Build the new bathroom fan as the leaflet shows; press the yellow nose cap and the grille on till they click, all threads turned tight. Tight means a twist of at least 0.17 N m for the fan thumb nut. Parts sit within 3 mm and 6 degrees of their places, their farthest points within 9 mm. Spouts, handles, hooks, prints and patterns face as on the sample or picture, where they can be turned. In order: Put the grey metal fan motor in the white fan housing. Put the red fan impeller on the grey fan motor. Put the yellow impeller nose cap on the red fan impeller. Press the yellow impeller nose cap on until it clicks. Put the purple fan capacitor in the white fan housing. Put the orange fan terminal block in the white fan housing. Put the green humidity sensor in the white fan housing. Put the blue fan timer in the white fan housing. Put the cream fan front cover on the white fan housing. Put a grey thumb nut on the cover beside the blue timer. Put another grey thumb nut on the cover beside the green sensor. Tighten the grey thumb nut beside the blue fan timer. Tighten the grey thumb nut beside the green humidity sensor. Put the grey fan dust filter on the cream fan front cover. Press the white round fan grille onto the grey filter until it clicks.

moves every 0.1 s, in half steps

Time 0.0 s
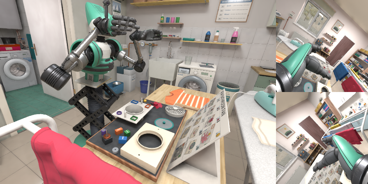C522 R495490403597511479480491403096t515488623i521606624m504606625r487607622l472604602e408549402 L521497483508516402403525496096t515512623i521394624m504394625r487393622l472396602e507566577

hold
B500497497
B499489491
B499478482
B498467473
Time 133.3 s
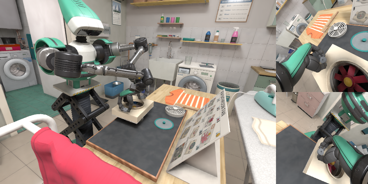C522 R487592412500600501412499548020t515529625i524565626m506564626r490540566l479539559e433529381 L511591456500600499420499440021t515472624i524435626m507435626r490459566l478461560e506515518

R499500498500580500500t501511497i499494499m500494498e455502461 L500500500498580501500t503473490i498512496m499513494r500500497e503482555
R497498499500598500500t502525491i498485496m499485495r500500497l500500498 L498498501498598501500t504466485i497518494m499517493l501500497
R497498499500604500500t505538482i497478492m499479491l501500497e425496448 L498498501500604500500t504464482i497518493m499518491r500500497l501500497e498486591
R499500498500606500500t506538481r500500497 L498498501499606498500t504465483r500500497
R499498498502602499500t505536483m499482492r500500497l501501497e417486457 L500498500499600498500l500500498
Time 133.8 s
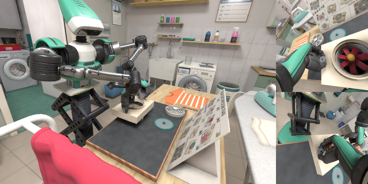C522 R487593412499600500480500598016t514532624i524564625m506563625r490540563l479539557e417529369 L511592456499600499403500524016t516468623i523436625m505437624r490459561l479461556e506512539

R500498500502576499500t505533485i497481493m499483492r500500497 L500496500497576499500r500500497l500500498
R500498500502550499500t504531486i497482493m499485493l500500498 L500496500498550501500t503467483m501517492l500500498
R500498500502538499500t504528488i498484494m500488494r500500497l500500498 L500498500500536500500t502468484r500499497l500499498e491502530
R500498500502534499500t503525490i498487495m500489495l500500498 L500498500500534500500t501474489i499514495m501513494r500499497l500499498
R498498501500534500500t503523492i498487496m501491496r500501497l500501498 L499496498498534501500t500479492i499511497m500511496l500499498
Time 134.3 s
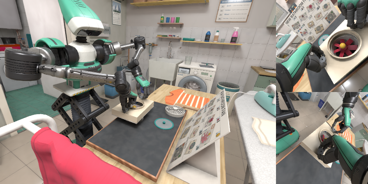C522 R487593412500600501531499595016t515531624i524564625m505562625r490540559l479540553e405527364 L511592456500600499427500568017t516468623i523436625m506437624r490459558l479460553e503514553

R498498501500538500500t503522492i498488496l500501498 L500496500498536501500t501475490i498513496m500512495r500499498
R500498500499550498500t503522493i498489497e469478494 L500498500500550500500t501477491i498511496m500511495l500499499e491494521
R498498501500562500500t502521493m499491497r499501499l500501499 L498500501500564500500t500479492i498511496r499498499
R498500501500568500500t502522492i498488496m499491496e475452500 L498498501500568500500t501478491
R498500501500568500500 L500498500500566500500t501473489i498513495m500513494
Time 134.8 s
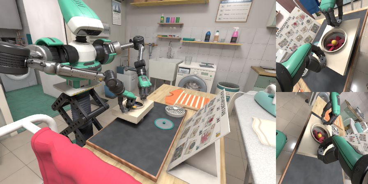C522 R487593412500600500573500568017t515531624i524564625m506562625r490541557l478541551e397520363 L511592456499600499469500595017t515469623i524436625m505437624r490457556l478458551e501513558

R499500503500564500500r500502499 L501498497499566498500t503468485i497516494m500516492e507536508
R499500503501564502500t503524491i498487495m500489495e496490502 L501498497497566499500t503466484i497517494m500517492
R499500503501568502500t504527490i498487496e496526493 L500498500498568501500t503465483
R500500500500576500500t505528489e505538493 L497496499500574500500e509520491
R502498499500580500500m499489495 L497498499500580500500e518534463
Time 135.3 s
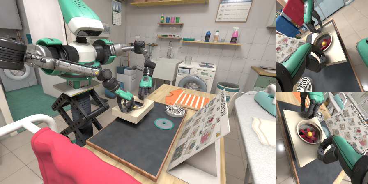C522 R487593412499600500599501512017t514530624i524563625m506562625r490543556l478542551e395519363 L512592456499600499531501595016t514468623i524437625m505437624r490457556l478458551e504522557

R503498501500592500500 L497498499500592500500t504466484
R502500504498602501500t505527490 L496502500500602500500t503468485e524528423
R501498502498606501500t505526490 L497498499500606500500i498515494m500515493
R501498502498606501500t505525491e598498542 L497498499500608500500t502469486e515510403
R501500502498608501500m500490496 L497498499502608499500t502470487i497514495
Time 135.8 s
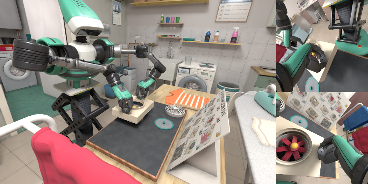C522 R487593412500600501569501428017t514531624i524563625m505562625r490543556l478542551e414520369 L512592456499600498594501533016t515469623i525437624m506437624r490457556l478458551e509529537

R501500502498608501500t505524492i497488496e591510553 L497498499502608499500e500500402
R499498503499606503500e580512554 L497498499502608499500t502471488m500514494
R499498503499598503500e567490555 L499498498502600499500m500513494
R499500503499564503500t505523492 L499496498504562498500
Rt504522492m500491496e516492516 L500496500503524496500t502472488
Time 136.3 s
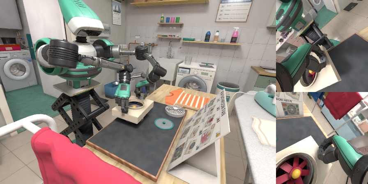C522 R487593412501600500491500400017t515531624i523564626m505562625r490543556l478542551e432520381 L511592456499600499587500450017t515469623i523436625m506437625r490457556l478458551e508529517

hold
Rm500490496 L498498501502500499500
Lt500479492i498511496m499510496
hold
Rt502517495i499489497m500492497 Lt500482494i499509497m500508497
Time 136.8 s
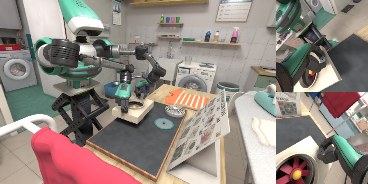C522 R487593412500600500489500401017t515531624i523564626m505562625r490543556l478542551e432519381 L511592456499600499586500449017t515469623i523436625m505437625r490457556l478458551e508528516

Rt501506499i500496499m500497499 Lt500494498i500503499m501503499
Rt500499500i500501500m500501500 Lt500501500i500499500m501500500
Rt500499500m500501500 Lt500501500m500499500
Rt500498500i499502500m500502500 Lt500501500i499498500m500498500
Rt500498500i499502500m500502500 Lt500502500i499498500m500498500
Rt500494500i500505500m500506500r500499501l500499501 Lt500506500i500494500m500494500r500501501l500501501
